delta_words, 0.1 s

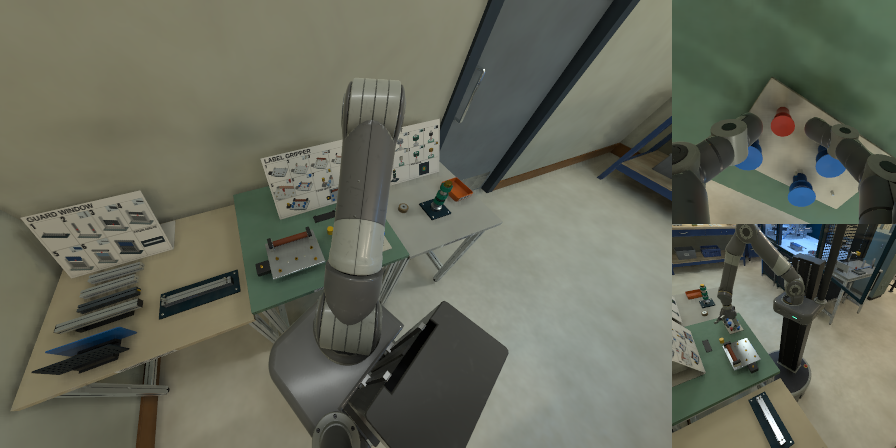R 85 837 551, 0 100 0, 61 0 79, 36, tips 0 -31 176, 30 119 162, 0 29 178, -30 125 157. Base. Head -45 53. Camera 884, 0 80 60, 100 0 0

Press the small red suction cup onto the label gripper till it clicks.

R down 6 near 1 tipaway 0 close 22t500511500i500506494m500488500r500500500 B500500500
